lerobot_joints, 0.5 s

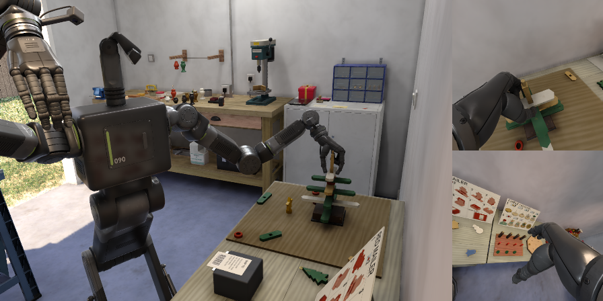R joints 123 45 -66 86 -95 111 -141, 439 -261 603, 0 0 -100, 100 0 0, 96, tips 15 -12 123, 21 106 124, 4 106 125, -13 107 122, -28 104 102. L joints 16 45 57 76 49 -96 -9, 345 672 207, 23 -37 -90, -87 -50 -1, 19, tips 15 -23 124, 15 -68 126, 7 -45 63, -10 -43 56, -22 -41 51. Torso joints 356. Base. Camera 1117 -381 739, -77 55 -33, 60 80 -4
{"right_j1.pos": 122.8, "right_j2.pos": 45.2, "right_j3.pos": -65.7, "right_j4.pos": 86.2, "right_j5.pos": -94.7, "right_j6.pos": 110.8, "right_j7.pos": -140.6, "right_grip.pos": 100, "right_thumb_x.pos": 14.9, "right_thumb_y.pos": -12.0, "right_thumb_z.pos": 123.1, "right_index_x.pos": 21.1, "right_index_y.pos": 105.6, "right_index_z.pos": 124.2, "right_middle_x.pos": 3.9, "right_middle_y.pos": 106.3, "right_middle_z.pos": 125.3, "right_ring_x.pos": -12.5, "right_ring_y.pos": 106.7, "right_ring_z.pos": 121.6, "right_little_x.pos": -28.2, "right_little_y.pos": 104.3, "right_little_z.pos": 102.2, "left_j1.pos": 15.8, "left_j2.pos": 45.3, "left_j3.pos": 57.0, "left_j4.pos": 76.5, "left_j5.pos": 48.5, "left_j6.pos": -95.8, "left_j7.pos": -9.4, "left_grip.pos": 20, "left_thumb_x.pos": 15.2, "left_thumb_y.pos": -23.0, "left_thumb_z.pos": 124.1, "left_index_x.pos": 15.0, "left_index_y.pos": -68.3, "left_index_z.pos": 125.8, "left_middle_x.pos": 6.6, "left_middle_y.pos": -45.3, "left_middle_z.pos": 63.0, "left_ring_x.pos": -9.9, "left_ring_y.pos": -43.0, "left_ring_z.pos": 55.8, "left_little_x.pos": -22.1, "left_little_y.pos": -41.4, "left_little_z.pos": 50.8, "t1.pos": 355.8, "forward.pos": 0.0, "left.pos": 0.0, "turn_left.pos": 0.0}

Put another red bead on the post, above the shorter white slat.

{"right_j1.pos": 122.8, "right_j2.pos": 45.3, "right_j3.pos": -65.7, "right_j4.pos": 86.2, "right_j5.pos": -94.7, "right_j6.pos": 110.8, "right_j7.pos": -140.6, "right_grip.pos": 100, "right_thumb_x.pos": 14.9, "right_thumb_y.pos": -12.0, "right_thumb_z.pos": 123.1, "right_index_x.pos": 21.1, "right_index_y.pos": 105.6, "right_index_z.pos": 124.3, "right_middle_x.pos": 3.9, "right_middle_y.pos": 106.3, "right_middle_z.pos": 125.3, "right_ring_x.pos": -12.6, "right_ring_y.pos": 106.7, "right_ring_z.pos": 121.6, "right_little_x.pos": -28.2, "right_little_y.pos": 104.3, "right_little_z.pos": 102.2, "left_j1.pos": 13.6, "left_j2.pos": 46.7, "left_j3.pos": 59.9, "left_j4.pos": 80.7, "left_j5.pos": 44.7, "left_j6.pos": -96.9, "left_j7.pos": -3.8, "left_grip.pos": 31, "left_thumb_x.pos": 15.2, "left_thumb_y.pos": -16.0, "left_thumb_z.pos": 124.2, "left_index_x.pos": 15.0, "left_index_y.pos": -77.8, "left_index_z.pos": 125.8, "left_middle_x.pos": 6.6, "left_middle_y.pos": -43.3, "left_middle_z.pos": 73.7, "left_ring_x.pos": -9.8, "left_ring_y.pos": -40.2, "left_ring_z.pos": 65.3, "left_little_x.pos": -21.2, "left_little_y.pos": -39.6, "left_little_z.pos": 58.2, "t1.pos": 355.8, "forward.pos": 0.0, "left.pos": 0.0, "turn_left.pos": 0.0}
